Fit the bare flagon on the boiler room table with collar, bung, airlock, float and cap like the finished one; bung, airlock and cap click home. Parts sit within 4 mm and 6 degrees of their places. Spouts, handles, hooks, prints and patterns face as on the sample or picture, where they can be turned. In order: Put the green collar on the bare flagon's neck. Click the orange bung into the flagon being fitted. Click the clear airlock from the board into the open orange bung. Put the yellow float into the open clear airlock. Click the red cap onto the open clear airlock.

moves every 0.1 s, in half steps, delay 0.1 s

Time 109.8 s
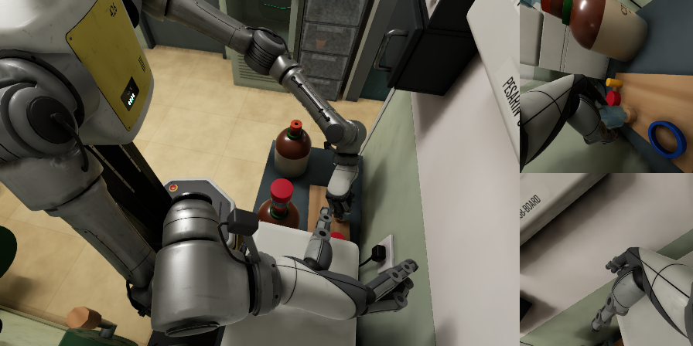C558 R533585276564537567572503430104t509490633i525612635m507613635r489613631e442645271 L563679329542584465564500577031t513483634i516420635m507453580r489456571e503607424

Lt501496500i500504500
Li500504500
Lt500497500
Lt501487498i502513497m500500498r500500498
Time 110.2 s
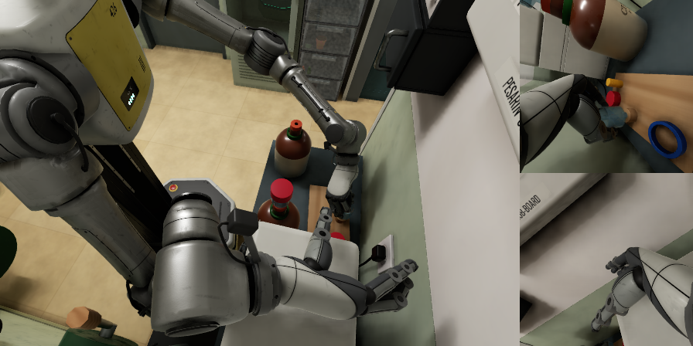C558 R533585276564537567572503430104t509490633i525612635m507613635r489613631e442645271 L563679329542584465564500577027t513481634i516422636m507453580r489456571e503607424

Lt502477496i503522494m500500496r500500497
L498486502t502475494i503525492r500500497
L498466502t502474494i503525493m500500497r500500497e509480511
L494442508t502474494i503526493m500500497r500500497e518468529
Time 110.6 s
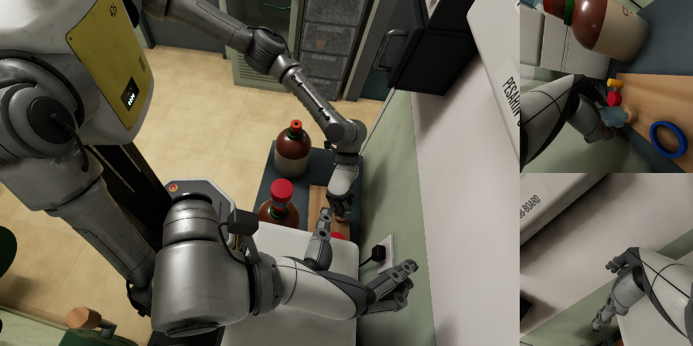C558 R533585276564537567572503430104t509490633i525612635m507613635r489613631e442645271 L563676329542584465564500577024t514479634i517424635m507453576r489456568e504606426

L487422517t502474494m500500497r500500497e519462547
L480414531500502500500t502474494i502525492m500500497r500500497
L472414542t502474494m500500497r500499497
L463418552t502474494m500500497r500499497
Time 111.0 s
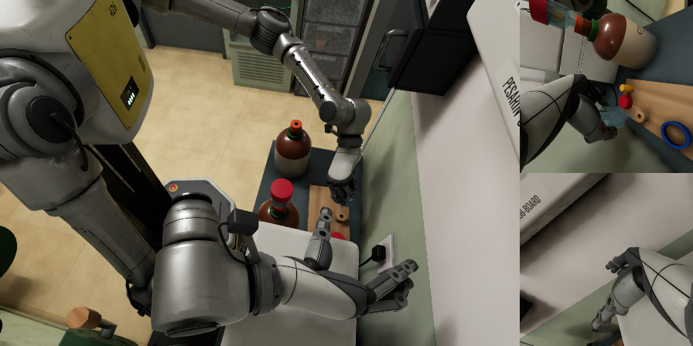C558 R533585276564537568572503431104t509490633i525612635m507613635r489613631e442645271 L559659335542584465564499577025t514480634i516425635m507453572r489456564e507597441

L461422560500504500500t502473493m500500497r500499497
L458428562t502473493m500499497r500499498e496462580
L456430564498504502500t502473493e492460580
L456432568t502473493m500499499r499498499
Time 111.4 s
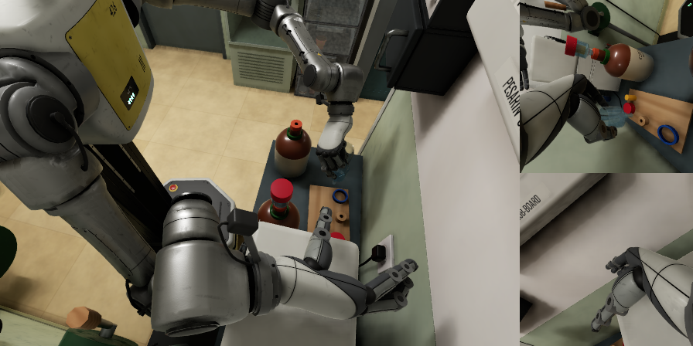C558 R533585276564537568572503431104t509490633i525612635m507613635r489613631e442645271 L550643348542584464566499575025t514480634i516424635m507452568r489455561e506588460

L456434570500504502500t502474493
L454438570t502474493
L454440570500504502500t502474494
L452444571t502474494
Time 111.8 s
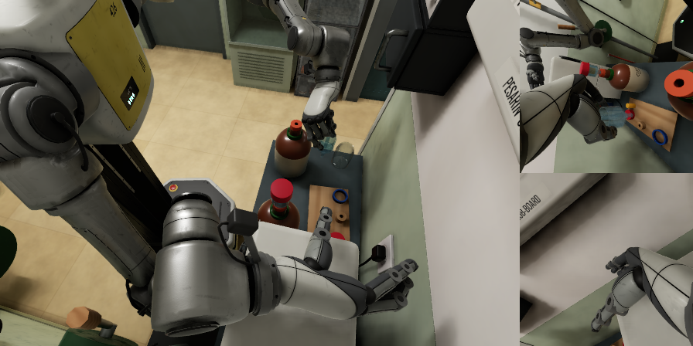C558 R533585276564537568572503431104t509490633i525612635m507613635r489613631e442645271 L541631361541584464567500574025t514480634i516424635m507452568r488453560e502582473

L452448575t502474494
L450456577500502502500t502473494e456460574
L448466577t502473494e452464567
L456486564t502473494
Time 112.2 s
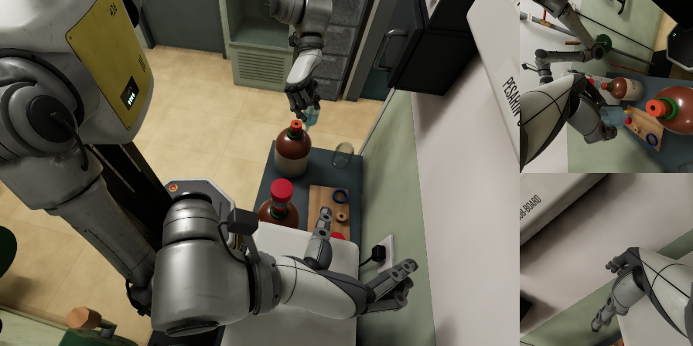C558 R533585276564537568572503431104t509490633i525612635m507613635r489613631e442645271 L529620380540584463568500573025t514480634i516425635m507452568r488453560e491572493

L471512544502502500500t502473493
L485520523t502473493
L494510508t501473493
Lt501473494
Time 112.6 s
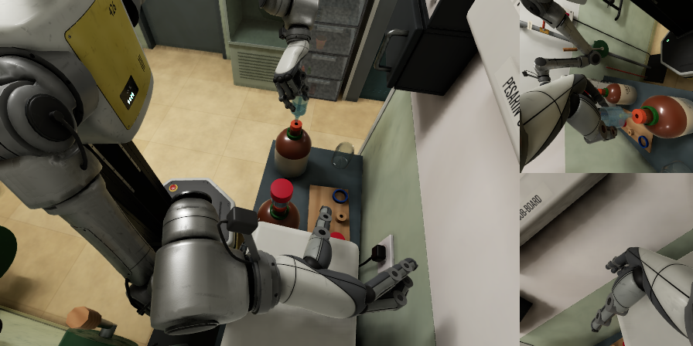C558 R533585276564537567572503430104t509490633i525612635m507613635r489613631e442645271 L525622386540584463569500573025t514480634i516425635m507452568r488453560e486573498

Lt501473494
Lt501473493
Lt501473493
Lt501473493
Lt501473493
Lt501473493
Lt501473493
Lt501473493
L498500500t501473493
Lt501473493
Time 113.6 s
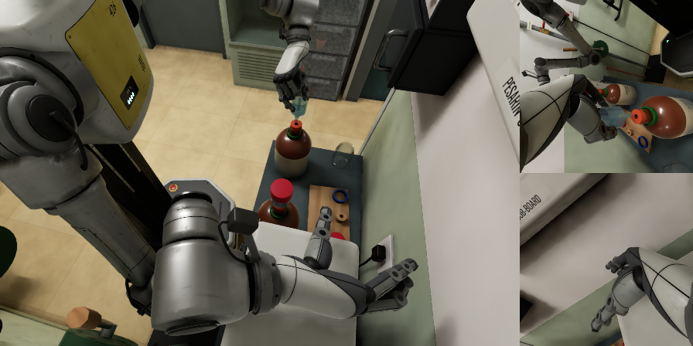C558 R533585276564537567572503430104t509490633i525612635m507613635r489613631e442645271 L525622386540584463569499573025t514480634i516425635m507452568r488453560e486573498

Lt500473493
Lt500473493
L496498500t500473493
L496500500t500473493
L496504498506500496500t500473493
L496508498510500493500t500473493
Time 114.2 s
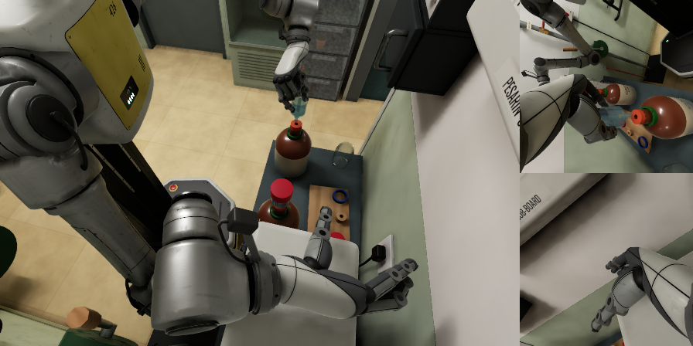C558 R533585276564537567572503430104t509490633i525612635m507613635r489613631e442645271 L525623385541584465569498573025t514480634i516425635m507452568r488453560e486573498

L498510498t500473493
L498508500502500498500t500473493
L498506502t500473493
L498506502t500473493
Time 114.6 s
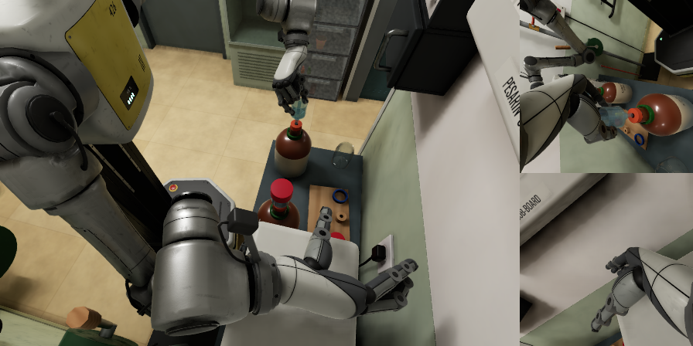C558 R533585276564537567572503430104t509490633i525612635m507613635r489613631e442645271 L525625385542584467569494573025t514480634i516425635m507452568r488453560e487573497

L498508500t500474493
L498506500t500473493
L498502500t500473493
Lt500473493
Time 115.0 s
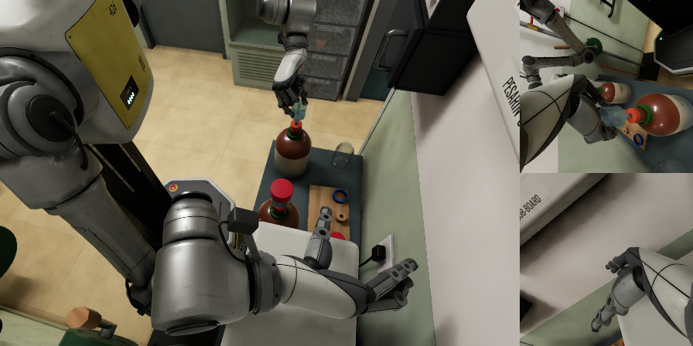C558 R533585276564537567572503430104t509490633i525612635m507613635r489613631e442645271 L525626385543584467569494573025t514480634i516425635m507452568r488453560e487574497

Lt499473493
Lt499473493
Lt499473493
Lt499473493
Lt500469491i505529490
L498504502t501461488i506536486
L498508502t501461487i505537485
L498510500t502459486i505539484
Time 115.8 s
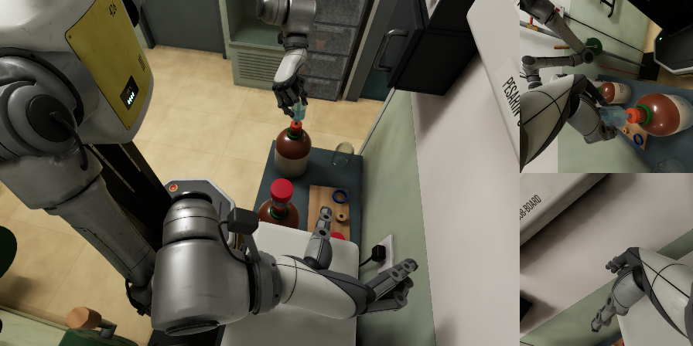C558 R533585276564537567572503430104t509490633i525612635m507613635r489613631e442645271 L525627385542584467569494573025t514479634i517425635m507452568r488453560e487575497

L498510500t502459486
L498508500t502460486
L498504500t502459486
Lt502459486
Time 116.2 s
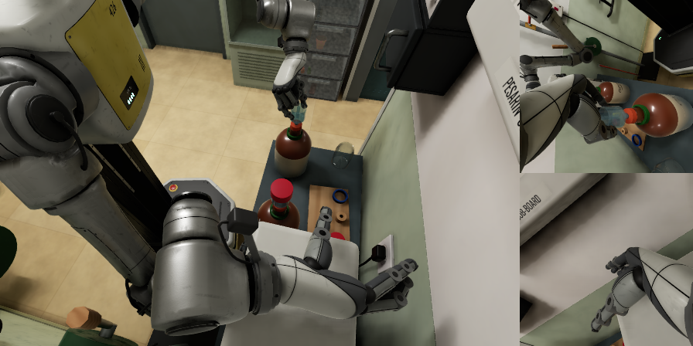C558 R533585276564537567572503430104t509490633i525612635m507613635r489613631e442645271 L525629385542584467569494573025t514479634i516425635m507452568r488453560e487576497

L496500500t502459486
Lt502459486
Lt502459486
Lt502459486
L498506500t502459486
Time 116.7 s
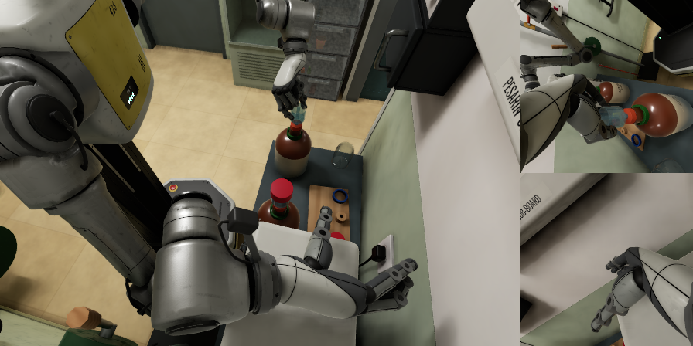C558 R533585276564537567572503430104t509490633i525612635m507613635r489613631e442645271 L525630385543584467569494573025t514479634i516425635m507452568r488453560e487576497

L498512500t501459486
L498516500t502459486
L498522500t502459486
L498524500t502459486
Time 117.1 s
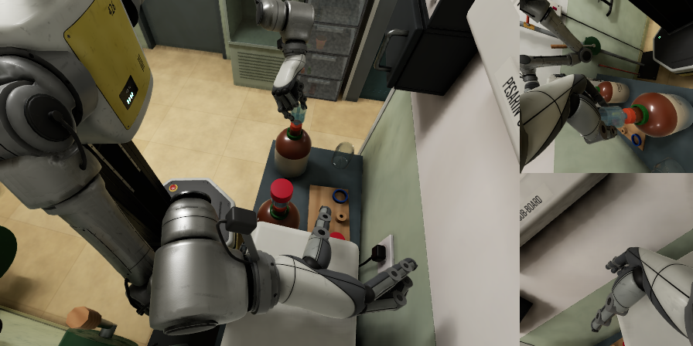C558 R533585276564537567572503430104t509490633i525612635m507613635r489613631e442645271 L525631385543584467568493573025t514479634i516425635m507452568r488453560e486577497

L500524500t504459486i507538484
Lt504459486
Lt504459486
Lt505459486
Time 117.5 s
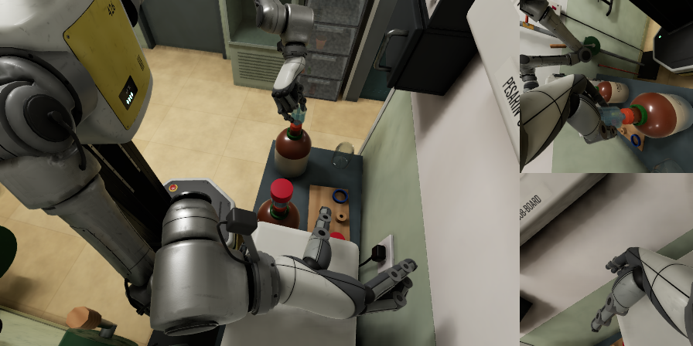C558 R533585276564537567572503430104t509490633i525612635m507613635r489613631e442645271 L525632385543584467568494573024t514479634i516425635m507452568r488453560e486578496

L498514500502500500500t505459486
Lt505459486
L500514500t505459486
Lt505459486
L500518500t505459486
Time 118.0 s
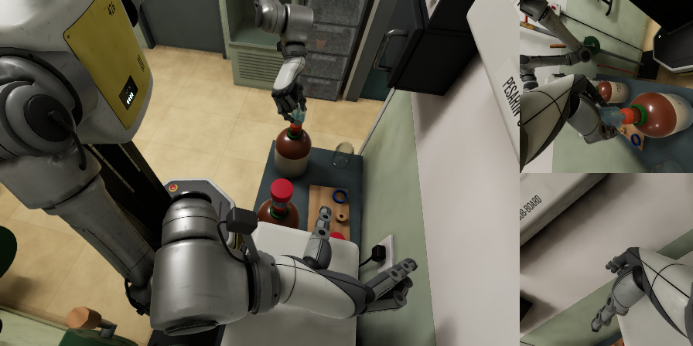C558 R533585276564537567572503430104t509490633i525612635m507613635r489613631e442645271 L525632385544584467568493573024t514479634i516426635m507452568r488453560e486578497

L500522500t505459486
L500524500t505459486
L500526502t505459486
Lt505459486
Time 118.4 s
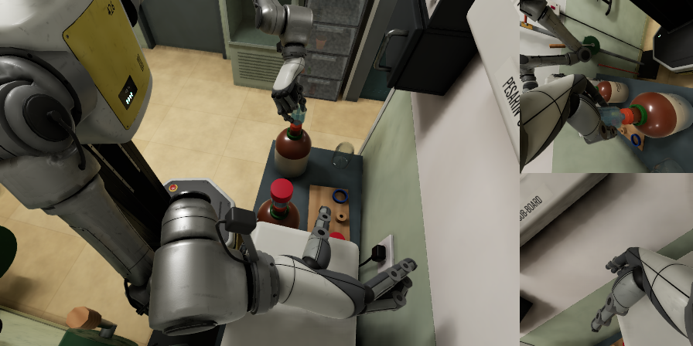C558 R533585276564537567572503430104t509490633i525612635m507613635r489613631e442645271 L525634385544584467568493573024t514480634i516426635m507452568r488453560e486579496

Lt505459486
L500514500t505459486
Lt505459486
Lt505459486
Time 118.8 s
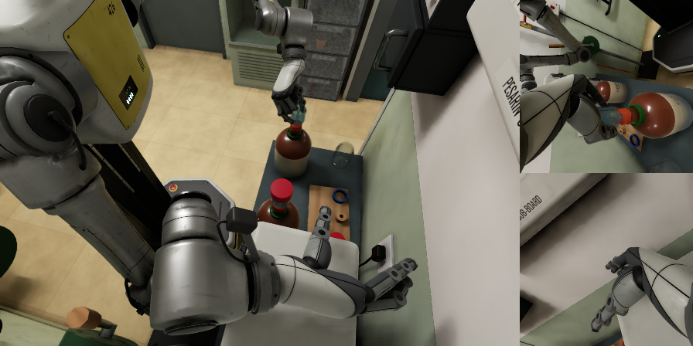C558 R533585276564537567572503430104t509490633i525612635m507613635r489613631e442645271 L525634385543584467568493573024t514480634i516426635m507452568r488453560e486579496

Lt505459486
L500512500t505459486
L500508500t505459486
L500504500t505459486
L498502502t505459486
L498500502t505459486
L498500500t504459486
